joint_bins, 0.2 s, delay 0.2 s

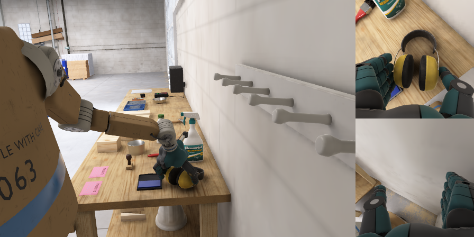R joints -28 23 110 73 -38 37, 388 -260 970, 73 47 -50, 48 -87 -12, 156, tips 0 -96 181, 43 93 184, 14 93 184, -14 93 184, -43 93 184. L joints -10 61 73 -143 56 -45, 343 798 962, 19 46 -87, 79 -60 -14, 122, tips 0 78 181, 43 -70 184, 14 -70 184, -14 -70 184, -43 -70 184. Torso joints 732. Camera 291 -394 1519, 4 97 -25, 100 -6 -4

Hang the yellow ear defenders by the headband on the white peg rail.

128 128 128 128 128 128 255 128 128 128 128 128 128 128 128 128 128 128 128 128 128 128 128 128 128 128 128 128 172 128 108 129 128 137 129 128 137 129 128 136 129 128 137 129 128
